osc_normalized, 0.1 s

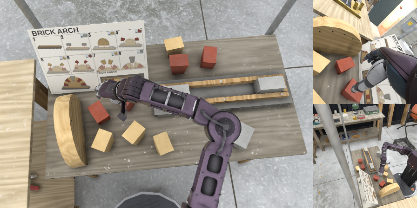R 551 -83 977, 1 2 -100, 70 72 2, 75, tips 12 -4 105, 18 83 105, 3 84 105, -11 83 102, -23 84 88. Base. Camera 201 -125 1873, 30 -11 -95, -34 -94 0

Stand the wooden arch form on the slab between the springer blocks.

[0.003, 0.128, 0.020, -0.002, -0.005, 0.109, -0.86, 0.000, 0.000, 0.000, 0.000, 0.000, 0.000, 0.000, 0.000, 0.000, 0.000, 0.000, 0.000, 0.000, 0.000, 0.000, 0.000, 0.000, 0.000]
